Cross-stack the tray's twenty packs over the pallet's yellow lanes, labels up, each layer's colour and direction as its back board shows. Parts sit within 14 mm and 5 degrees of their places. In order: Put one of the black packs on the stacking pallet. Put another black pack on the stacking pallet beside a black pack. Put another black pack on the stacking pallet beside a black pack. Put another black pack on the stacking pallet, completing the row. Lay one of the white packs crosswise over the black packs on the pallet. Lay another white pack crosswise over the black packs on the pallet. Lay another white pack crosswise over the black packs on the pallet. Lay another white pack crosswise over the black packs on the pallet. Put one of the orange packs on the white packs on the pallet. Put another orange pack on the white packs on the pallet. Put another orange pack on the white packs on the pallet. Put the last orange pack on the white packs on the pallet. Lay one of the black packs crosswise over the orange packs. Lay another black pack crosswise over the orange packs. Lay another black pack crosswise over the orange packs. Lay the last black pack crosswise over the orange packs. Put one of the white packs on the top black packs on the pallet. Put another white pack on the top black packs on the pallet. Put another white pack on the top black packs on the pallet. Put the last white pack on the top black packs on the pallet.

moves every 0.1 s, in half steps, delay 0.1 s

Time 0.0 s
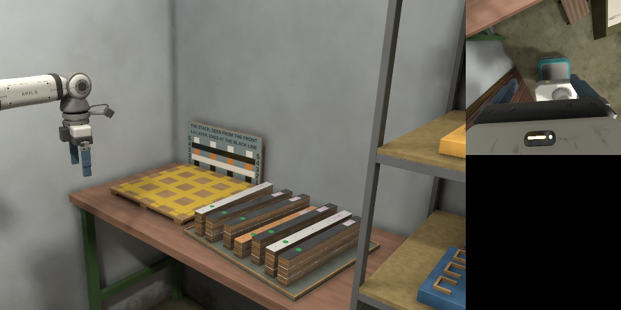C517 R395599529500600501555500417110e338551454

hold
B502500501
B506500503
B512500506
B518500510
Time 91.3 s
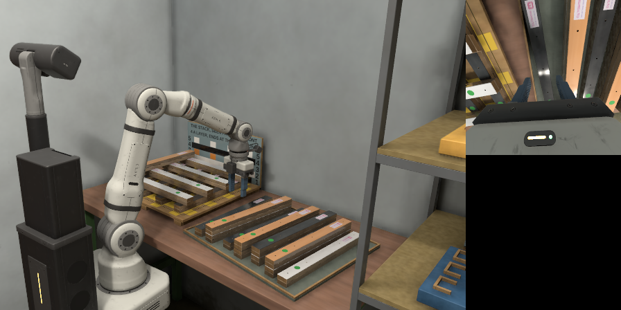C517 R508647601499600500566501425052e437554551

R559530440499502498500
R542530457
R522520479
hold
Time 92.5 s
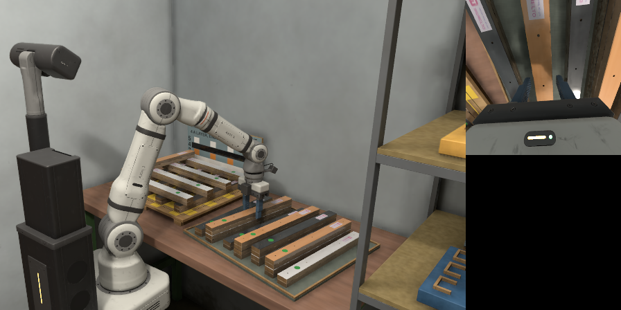C517 R519661590500600500565500424052e447557552

R500502500500500500460
R500500500500500500460
hold
hold
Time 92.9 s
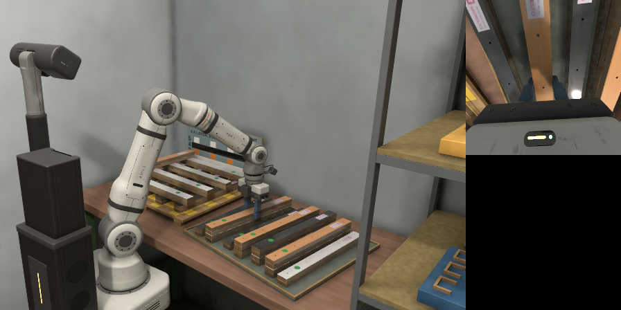C517 R519662590500600500565500424035e447557553

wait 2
R500476500
R498452501
R491440508
R479444523
R459454547500498500500
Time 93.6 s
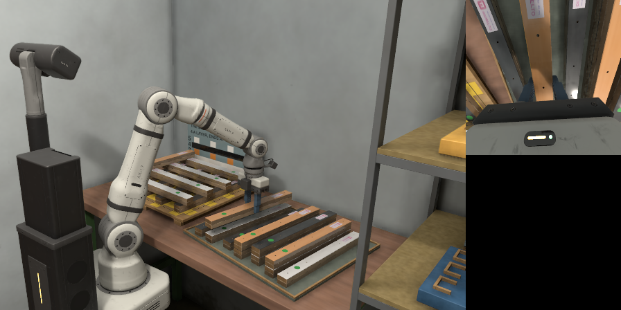C517 R519655590500600500565500424034e444556551

R440460566500496500500
R427468579
R423474584501496502500
R422480586501496502500
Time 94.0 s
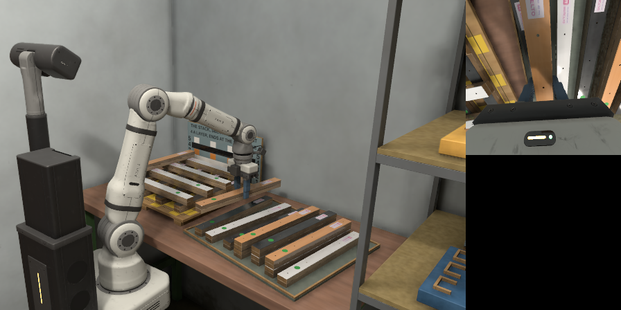C517 R508647602500600499566499425034e437554552

R422482586500494500500
R420484588
R420486588503496501500
R420490588503496501500
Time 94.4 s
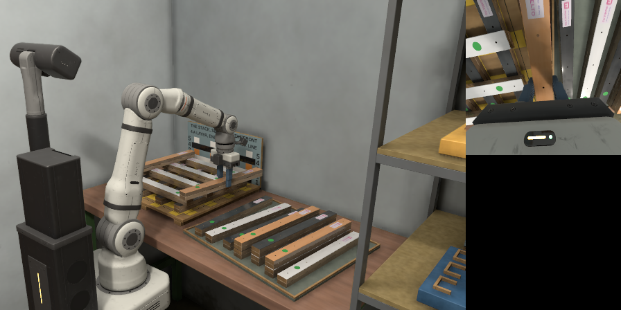C517 R492643620500600499569499427034e433554555

R420492588501494502500
R419494589500494500500
R421496589
R420496588501496502500
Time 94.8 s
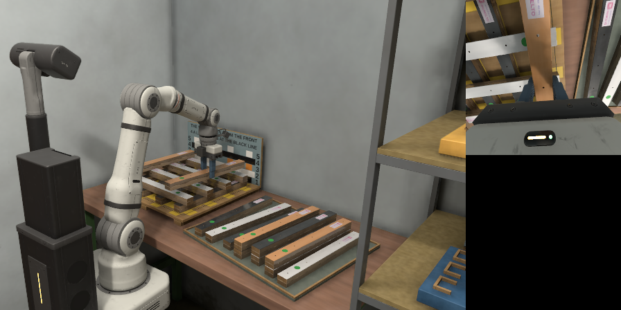C517 R476642638500600500571499430034e431555561

R420498588501496502500
R420502588500494500500
R420504588
R424508585501496502500
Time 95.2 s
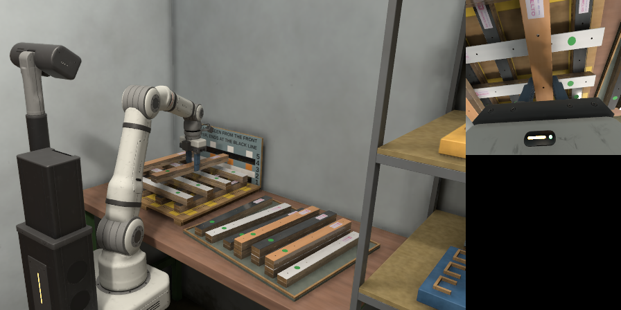C517 R462642653500600500573500431034e429558571

R429514579501496502500
R445520563
R461524543502498499500
R482516521
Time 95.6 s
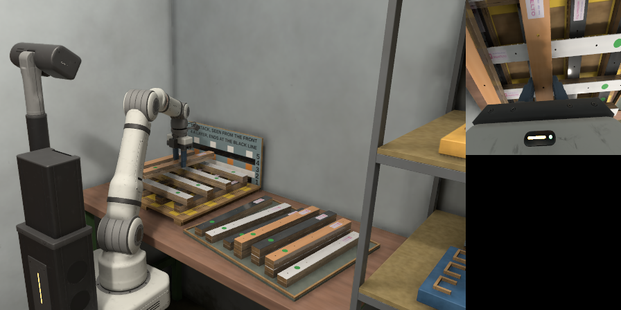C517 R446645672500600499575499434034e426563583

R494504506
hold
hold
hold
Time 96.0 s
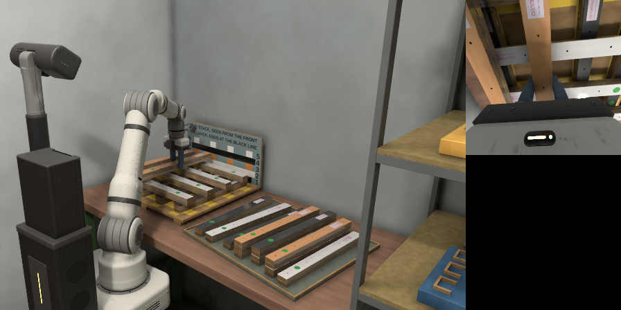C517 R443647674500600500575500434034e426564586

R500498500
R500504500
R500514500
R500518500
R500514500
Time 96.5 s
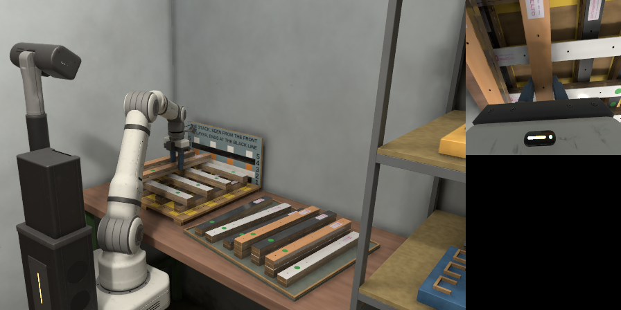C517 R443649674500600500575500434034e426565586

R499508498500500500518
R500504500500500500500
hold
R500502500
